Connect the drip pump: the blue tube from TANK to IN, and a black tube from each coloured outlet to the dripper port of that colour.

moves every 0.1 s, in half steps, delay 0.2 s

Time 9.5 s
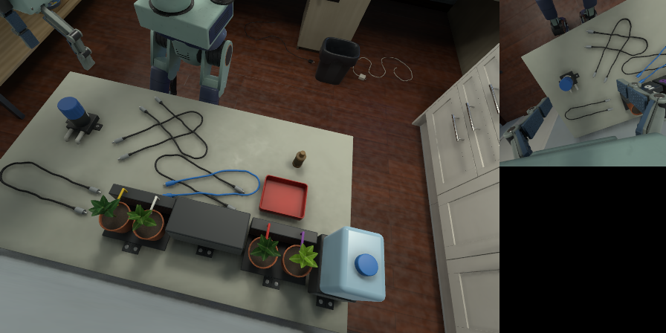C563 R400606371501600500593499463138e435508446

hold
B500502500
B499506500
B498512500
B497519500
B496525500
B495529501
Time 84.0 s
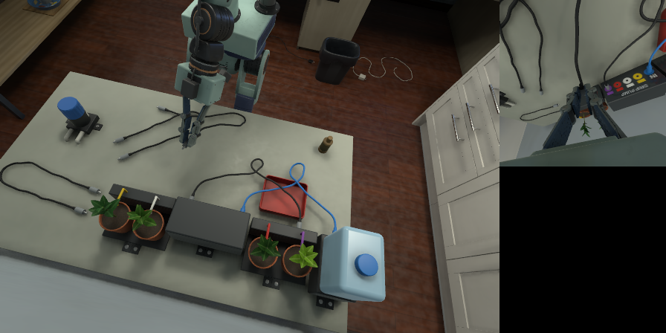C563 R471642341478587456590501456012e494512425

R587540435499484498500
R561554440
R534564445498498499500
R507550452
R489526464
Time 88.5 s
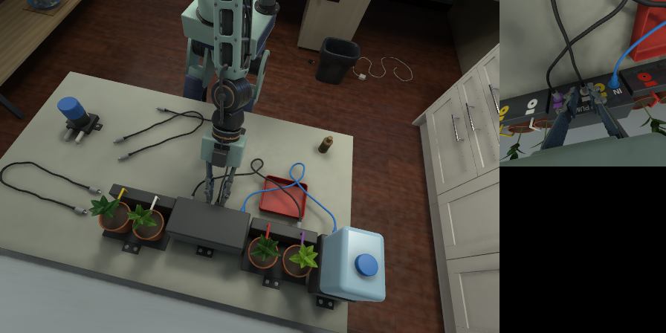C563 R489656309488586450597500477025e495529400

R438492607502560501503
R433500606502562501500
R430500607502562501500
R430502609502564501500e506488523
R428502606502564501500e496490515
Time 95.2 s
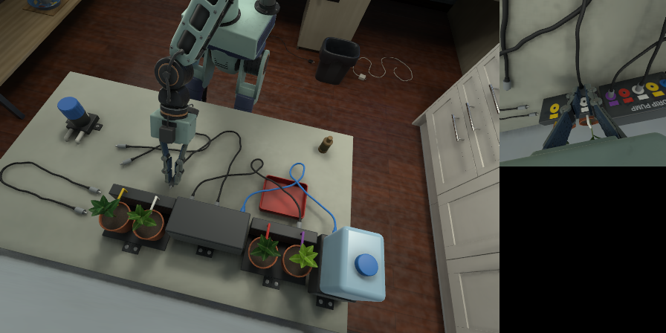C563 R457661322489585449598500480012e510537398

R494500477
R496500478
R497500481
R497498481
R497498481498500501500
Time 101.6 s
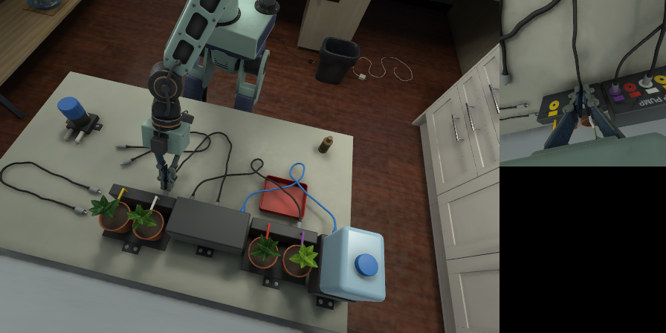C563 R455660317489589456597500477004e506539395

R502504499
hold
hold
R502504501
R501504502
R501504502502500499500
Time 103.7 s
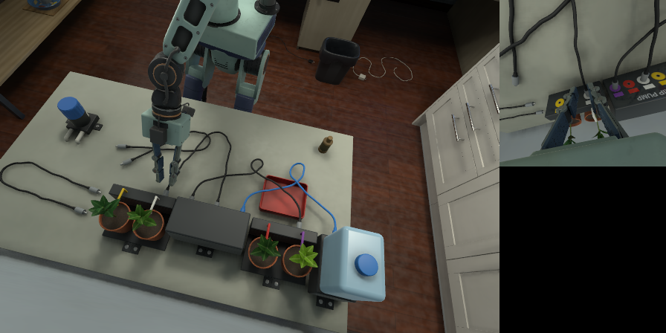C563 R454656322486587453596500471024e506534399

R431492561484570512500
R426498556491572510500
R423502553496572505500
R419506552501572498500
R421506550505568491503
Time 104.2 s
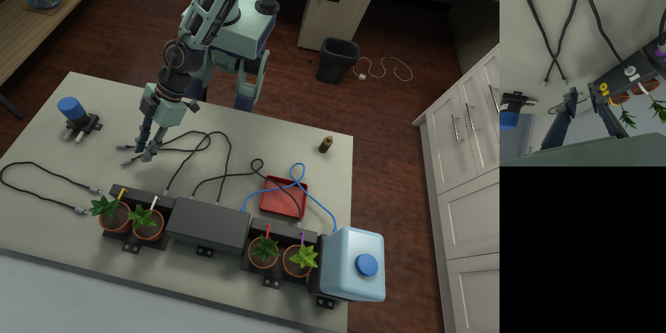C563 R436653339451579462561500421027e515533404

R427508546506562487500
R439512541504554485500
R461518528502536486500
R477520514501518490500
R490512506501508496500
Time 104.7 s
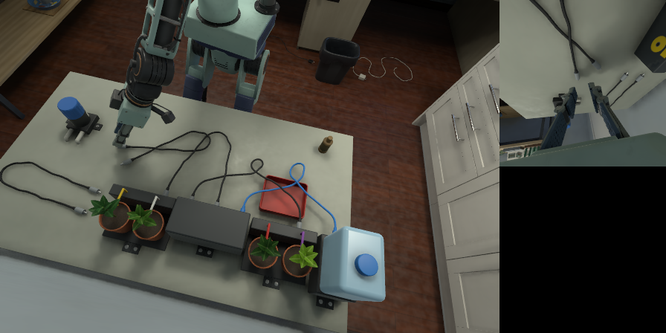C563 R417655351447585496508500400030e488528400

R498504501
hold
hold
hold
R502514499
R504530499499502502500
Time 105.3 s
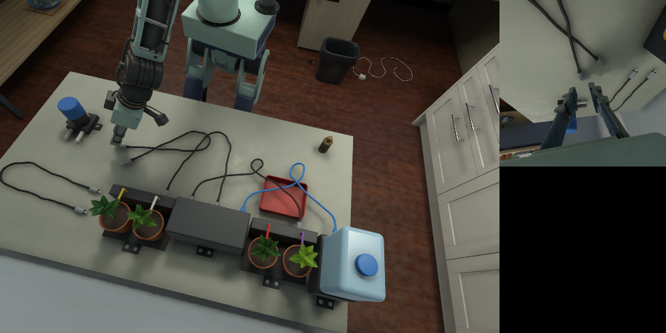C563 R415657353450587499502500400030e483529399

R504542499
R502546501499502502500
R502538501
R502528501
R500512500
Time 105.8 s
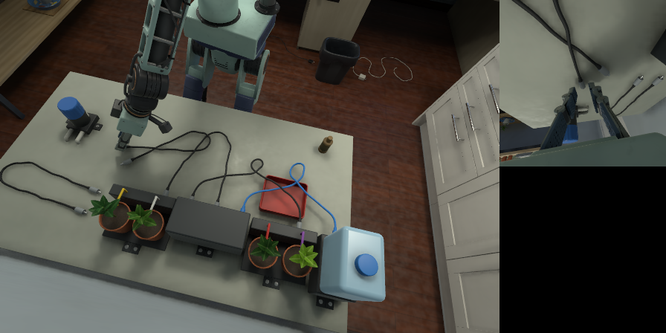C563 R416665353449586500501500400030e485535393

hold
hold
R500500500500500500470
hold
hold
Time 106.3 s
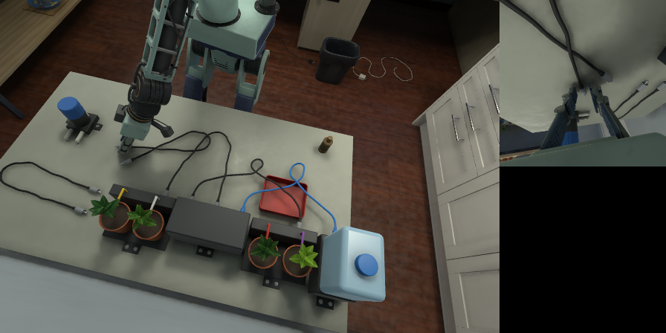C563 R416669353449586499501500400030e486538391

hold
hold
hold
hold
hold
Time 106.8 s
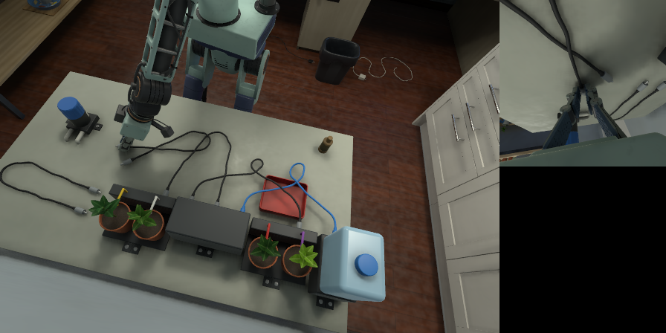C563 R416669353449586500501500400013e486538391

hold
hold
R502478499
R509454496500498500500
R534438491500490500500
R559432483500480500500e516446554
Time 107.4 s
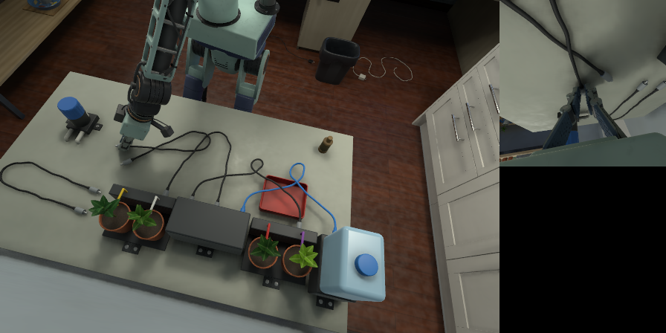C563 R416667352449586499501500400012e486537392

R580440475502474501500
R594456470502470501500
R603468467500466500500
R607474468501464498500
R605482467501464498500
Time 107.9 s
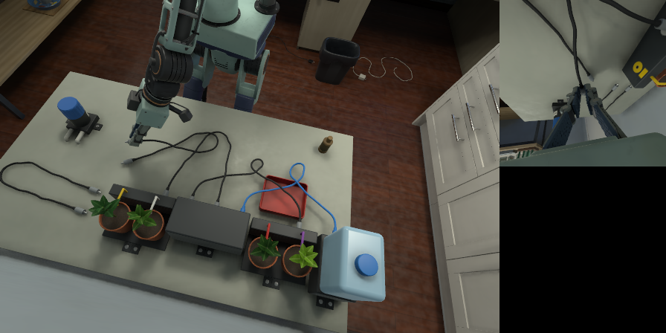C563 R433652347450586490520500402012e492524405

R605490465501466498500
R609496467500464500500
R607500466500464500500
R607504466501464498500
R607508466501464498500
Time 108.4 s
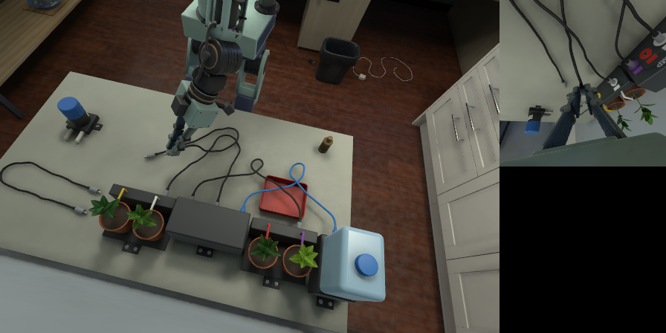C563 R462647338456586474552500414012e501521413

R607508468501464498500e517508499
R607508466501464498500e514510496
R605508465501464498500e515512492
R605508465501464498500e517512490
R605506467499464498500e516514488
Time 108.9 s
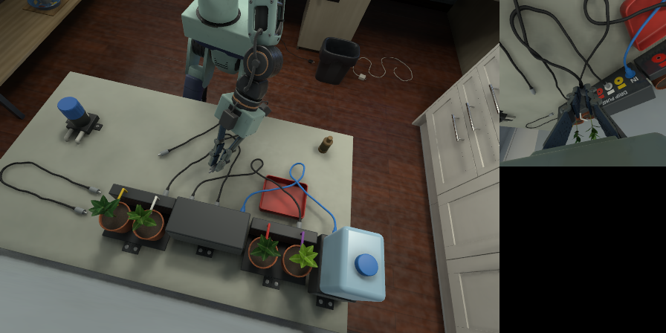C563 R492649329468586461577500437012e507523413

R605508465499464498500
R604510463500464500500
R598518461500466500500
R570536459501474498500
R537548457499482498500
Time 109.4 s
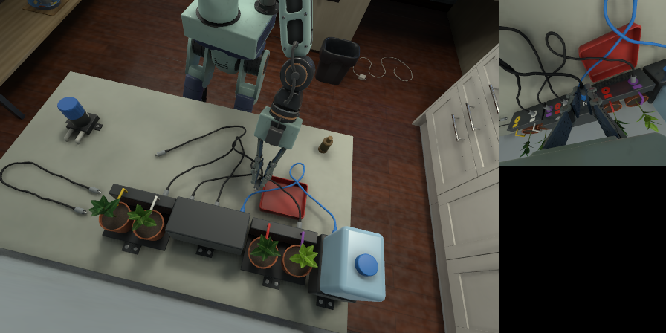C563 R520651319483586453594500466012e512527409

R510540459
R492520469
R490508483500500500500
hold
R500500500
